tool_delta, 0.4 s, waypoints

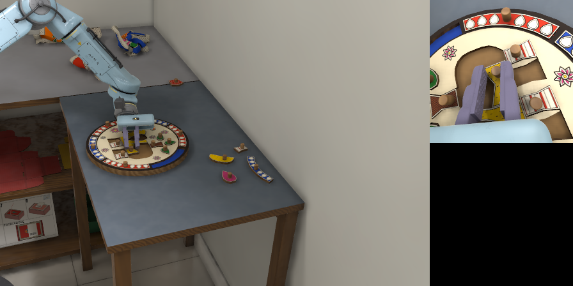R -198 792 1239, 17 52 -83, -98 0 -20, 18. Base. Camera 831, 3 53 85, 100 -6 0

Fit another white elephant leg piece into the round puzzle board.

R514498492501500500500
